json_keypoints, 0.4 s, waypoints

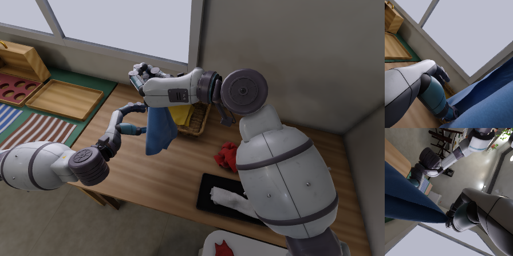R 741 66 464, 53 83 -20, -84 54 0, 0, tips 17 51 153, 30 61 155, 5 63 154. L 764 121 227, 83 -48 -28, -50 -86 0, 84, tips 21 -5 153, 30 -110 154, 6 -110 154. Base. Camera 441 -191 777, 54 22 -81, 46 -89 7
{"right": {"points": [677.7, -33.0, 488.1, 749.4, 60.6, 463.9, 732.5, 71.4, 463.8], "thumb": [17.1, 51.1, 153.4], "index": [30.2, 61.5, 154.6], "middle": [5.3, 63.0, 154.0]}, "left": {"points": [664.0, 178.6, 261.4, 737.3, 75.8, 227.2, 789.7, 166.0, 227.2], "thumb": [21.3, -5.4, 153.5], "index": [29.6, -110.0, 154.5], "middle": [5.7, -110.2, 154.5]}, "base": [0.0, 0.0, 0.000]}

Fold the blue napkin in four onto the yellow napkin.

{"right": {"points": [677.8, -33.2, 488.2, 749.4, 60.5, 464.0, 732.4, 71.3, 463.9], "thumb": [23.1, 68.3, 147.6], "index": [29.1, 51.3, 150.7], "middle": [5.8, 59.5, 152.4]}, "left": {"points": [671.7, 175.4, 245.8, 749.9, 76.2, 211.6, 797.9, 168.8, 211.7], "thumb": [21.4, -5.4, 153.6], "index": [29.6, -110.0, 154.4], "middle": [5.8, -110.6, 154.6]}, "base": [0.1, 0.0, 0.000]}
